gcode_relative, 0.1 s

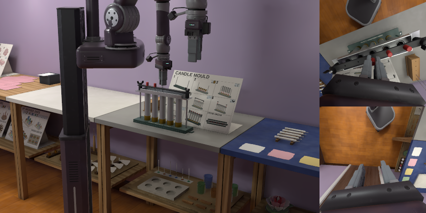R 300 -388 469, 0 0 -100, 42 91 0, 47. L 268 324 236, 1 -1 -100, -35 94 -1, 12. Base. Camera 66 -1661 649, 9 96 -26, 100 -9 1

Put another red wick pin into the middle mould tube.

T2 G91 G1 X-0.1 Y0.2 Z-3.9 A0.0 B0.0 C0.0 S0.5
